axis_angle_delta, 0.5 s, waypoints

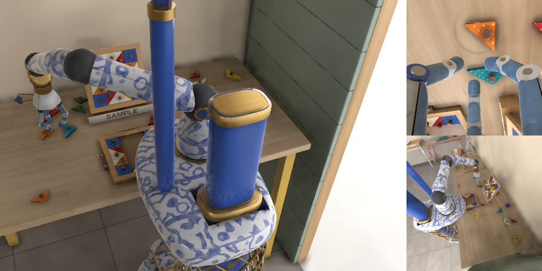R 448 405 64, -2 -1 -100, 72 -69 -1, 32, tips 0 -24 147, 20 12 146, -21 12 146. Base. Camera -854 412 1107, 68 -31 -67, -39 -92 4

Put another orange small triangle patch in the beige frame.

position: 2.7 3.4 -1.3; rotation: 0.09 -0.02 -1.00 5.5; gripper: 3.2; thumb: 0.0 0.0 0.0; index: 0.1 0.0 0.0; middle: 0.0 0.0 0.0
base: 0.0 0.0 0.0
